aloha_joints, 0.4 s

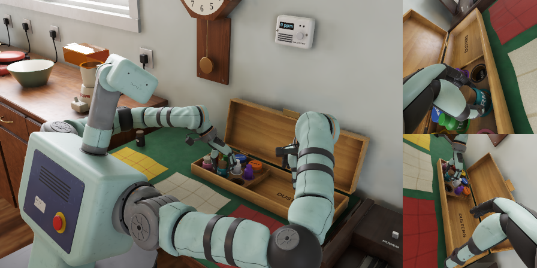R joints 5 102 43 108 146 -88 9, 481 -350 202, 0 0 -100, 70 72 0, 81, tips 13 -10 103, 18 89 104, 3 90 105. L joints 95 39 -57 96 96 -77 34, 576 -46 48, 0 0 -100, -46 89 0, 29, tips 11 -17 104, 18 -58 105, 3 -60 105. Torso joints 80. Base. Camera -282 -744 733, 66 61 -45, 68 -73 0
[1.655, 0.689, -0.998, 1.675, 1.672, -1.346, 0.590, 0.36, 0.011, -0.017, 0.104, 0.018, -0.058, 0.105, 0.003, -0.060, 0.105, 0.079, 1.780, 0.750, 1.885, 2.542, -1.540, 0.158, 1.00, 0.013, -0.010, 0.103, 0.018, 0.089, 0.104, 0.003, 0.090, 0.105, 0.080, 0.000, 0.000, 0.000]

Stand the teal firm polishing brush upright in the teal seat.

[1.643, 0.687, -1.002, 1.675, 1.658, -1.337, 0.586, 0.17, 0.012, -0.031, 0.101, 0.017, -0.051, 0.103, 0.004, -0.054, 0.104, 0.079, 1.781, 0.749, 1.884, 2.542, -1.539, 0.156, 1.00, 0.013, -0.010, 0.103, 0.018, 0.089, 0.104, 0.003, 0.090, 0.105, 0.080, 0.000, 0.000, 0.000]
